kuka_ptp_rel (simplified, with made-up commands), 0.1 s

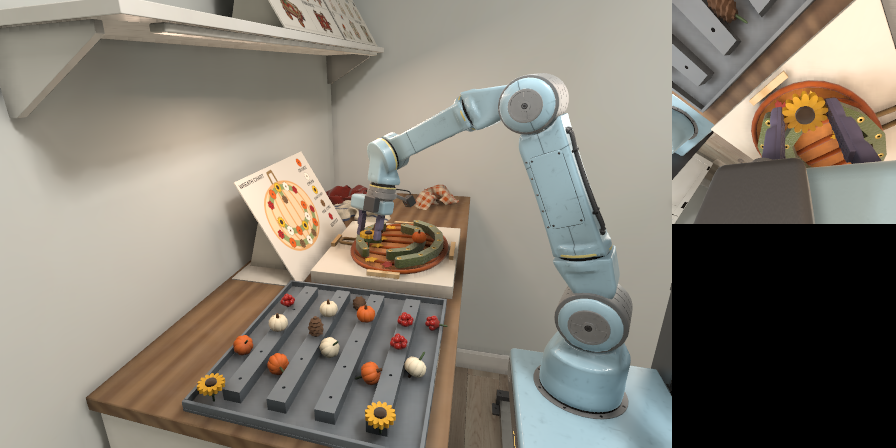R joints 19 16 -2 102 -5 71 -110, 508 -122 993, 11 18 -98, 89 -46 2, 41. Torso joints 407. Base. Camera 291 802 1363, 30 -89 -34, -95 -31 -4

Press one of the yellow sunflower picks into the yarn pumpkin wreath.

PTP_REL {A1 1.44, A2 -0.51, A3 -0.63, A4 1.11, A5 0.23, A6 -0.44, A7 -1.46}
GRIP(31.8)
